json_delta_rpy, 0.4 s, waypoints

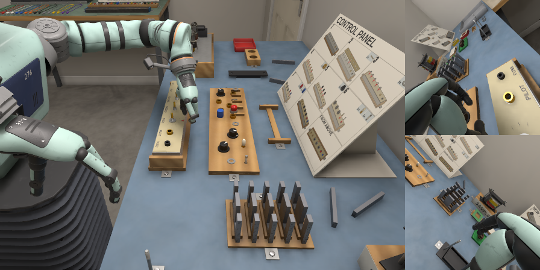R 397 -330 196, -1 0 -100, 100 0 -1, 81, tips 13 -10 103, 18 89 104, 3 90 105. L 514 29 70, 1 -1 -100, -40 92 -1, 17, tips 14 -19 91, 14 -60 92, 5 -37 62. Base. Camera 563 -573 457, -2 81 -59, 100 1 -1

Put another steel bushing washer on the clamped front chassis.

{"right": {"position": {"x": 0.6, "y": -0.3, "z": -0.4}, "rotation": {"roll": 0.0, "pitch": -0.2, "yaw": 0.1}}, "left": {"position": {"x": 84.6, "y": -65.8, "z": -13.5}, "rotation": {"roll": -1.8, "pitch": -0.8, "yaw": 20.3}, "thumb": {"thumb_x": -0.3, "thumb_y": -0.7, "thumb_z": 0.5}, "index": {"index_x": 0.0, "index_y": 0.9, "index_z": -0.1}, "middle": {"middle_x": 0.0, "middle_y": 0.0, "middle_z": 0.1}}, "base": {"forward": 0.2, "left": 0.0, "turn_left": 0.0}}
